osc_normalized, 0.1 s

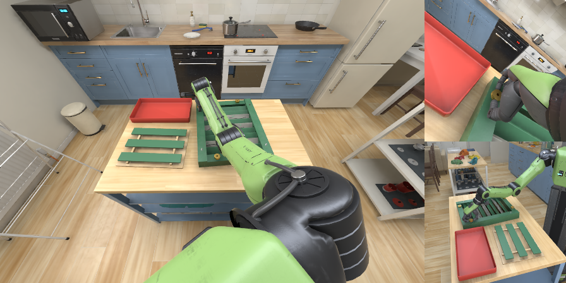R 701 -366 52, 0 0 -100, 87 -50 0, 15, tips 17 27 106, 19 69 108, 7 44 71, -10 41 64. Base. Head -35 52. Camera 112 -43 585, 51 -35 -79, -57 -82 0

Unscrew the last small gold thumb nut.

[0.000, 0.000, 0.000, 0.000, 0.000, 0.000, 1.00, -0.003, 0.019, -0.007, -0.003, -0.018, -0.008, 0.000, 0.000, 0.000, 0.000, 0.000, 0.000, 0.000, 0.000, 0.000, 0.000, 0.000]
